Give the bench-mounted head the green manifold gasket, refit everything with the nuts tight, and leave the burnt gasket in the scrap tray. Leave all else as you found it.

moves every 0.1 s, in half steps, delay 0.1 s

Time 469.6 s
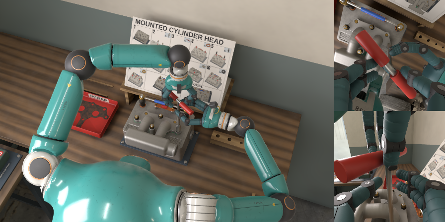C555 R507809470406500534534500594022t500480645i512519647m488519646e585823380 L504797469500600500594500466037t500527646i512474646m488474647e429739462

L495500504501620502500
L495500504500604500500
L498498501500522500500
L503494497500432500500e504480486
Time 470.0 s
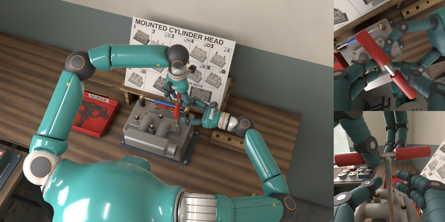C555 R507809470406500534534500594022t500480645i512519647m488519646e585823380 L503797470500600500568500426036t500527646i512474646m488474647e428742464

L507478494500388500500
L505466496500378500500i500499500
L506472498499378498500
L506480500499378498500
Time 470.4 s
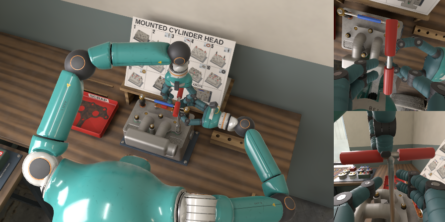C555 R507809470406500534534500594022t500480645i512519647m488519646e585823380 L504792469500600500600500504036t500527646i512474646m488474647e430735459

L507490502500380500500e509472474
L505498503500380500500e509472474
L505500503500380500500
L504500505500380500500
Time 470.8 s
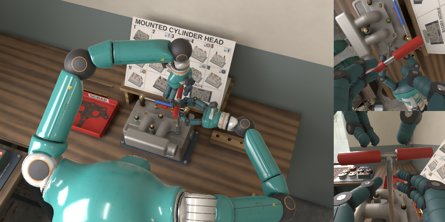C555 R507809470406500534534500594022t500480645i512519647m488519646e585823380 L506791469500600500559500580036t500527646i512474646m488474647e432730454

L502498508500380500500
L500500506500378500500
L499502504500378500500
L497500505500378500500e511476474
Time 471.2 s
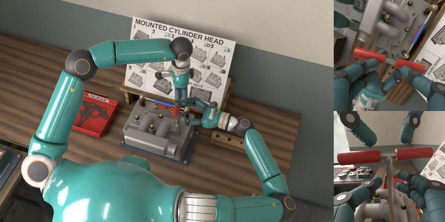C555 R507809470406500534534500594022t500480645i512519647m488519646e585823380 L506791471500600500474500597036t500527646i512474646m488474647e434726450

L498500507502378499500
L497498505502388499500
L496500501500430500500
L498500501500474500500
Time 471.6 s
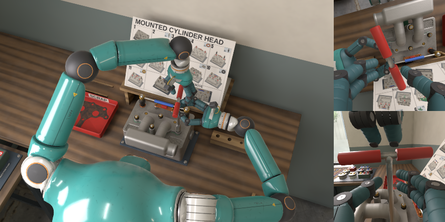C555 R507808470406500534534500594022t500480645i512519647m488519646e585823380 L505791472500600500415500553036t500527646i512474646m488474647e436722445

hold
hold
L502526499
L502548501500508500500
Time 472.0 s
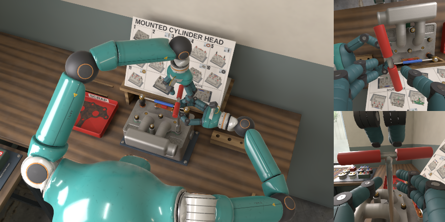C555 R507808470406500534534500594022t500480645i512519647m488519646e585823380 L505794472500600500415500552036t500527646i512474646m488474647e436722445

L502540499498550501500
L503512497500596500500
L503500495500618500500
L503498495500620500500e491518521
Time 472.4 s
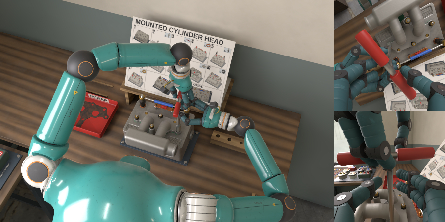C555 R507809470406500534534500594022t500480645i512519647m488519646e585823380 L506798471500600500456500590037t500527646i512473646m488474647e435727450

L501500496500622500500
L498500494500620500500
L498500494500620500500i500501501
L498500494500622500500
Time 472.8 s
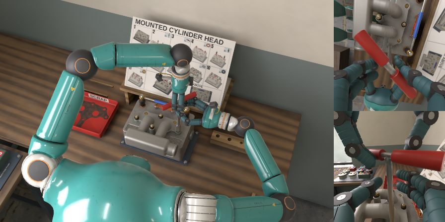C555 R507809470406500534534500594022t500480645i512519647m488519646e585823380 L506797470500600500544500590037t500527646i512473646m488474647e432731455

L496500495501620502500
L495500497501620502500i500502500e492518517
L495500497500620500500
L494500500498620501500
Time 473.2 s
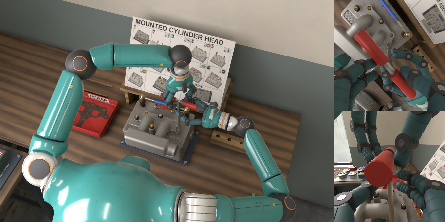C555 R507809470406500534534500594022t500480645i512519647m488519646e585823380 L505798469500600500597500522037t500527646i512473647m488474647e430736459

L494498500500622500500i500502499
L494500502500622500500e494520514
L495500504500620500500i500502499
L497500503501604502500
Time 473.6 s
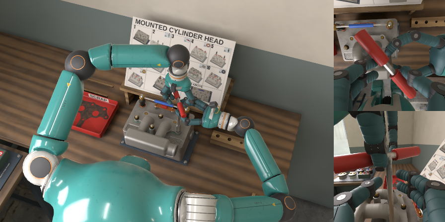C555 R507808470406500534534500594022t500480645i512519647m488519646e585823380 L504797469500600500578500437036t500527646i512474647m488474647e429741463

L500500500500522500500
L503494497500432500500
L503480497500388500500i500499500e506464477
L505468496500380500500i500499500
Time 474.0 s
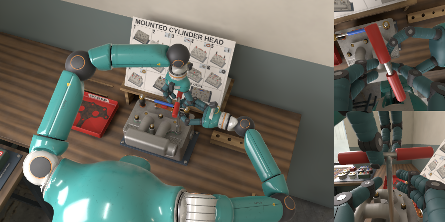C555 R507809470406500534534500594022t500480645i512519647m488519646e585823380 L504796469500600500592500460036t500527646i512475646m488474647e429739461

L506468498500380500500
L506480500500380500500
L507490502500380500500
L507496502500378500500
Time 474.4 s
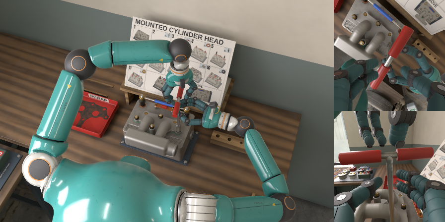C555 R507809470406500534534500594022t500480645i512519647m488519646e585823380 L505791469500600500589500546036t500527646i512474646m488474647e431733456

L505500503502378499500
L504500505502378499500e509474474
L502500506500380500500
L500500506500380500500
